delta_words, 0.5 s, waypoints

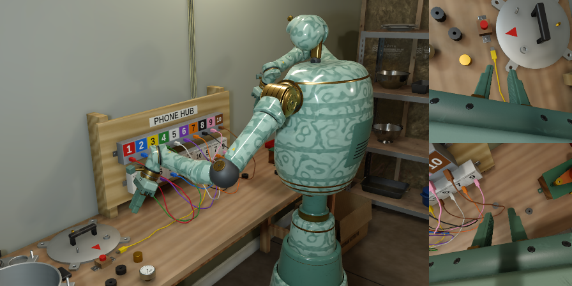R 204 457 1875, -23 92 32, 81 0 58, 26. L -300 664 1274, -45 87 -22, -44 0 90, 26. Base. Camera 818, -1 32 95, 100 2 0

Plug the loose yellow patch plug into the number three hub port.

R right 0 L left 47 down 87 near 41 ccw 15 B500500500
